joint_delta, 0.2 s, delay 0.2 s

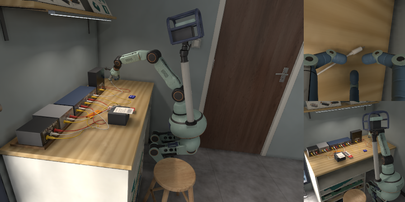R joints 18 23 74 -20 42 105, 643 -273 46, 37 -42 -83, -40 -88 27, 32, tips 0 -24 133, 21 12 132, -21 12 132. Torso joints 18. Base. Camera 155 1435 569, 4 -92 -39, -99 -7 7

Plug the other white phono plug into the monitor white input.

R502532460493515510500t500499500i499500500m500500500 B500500500
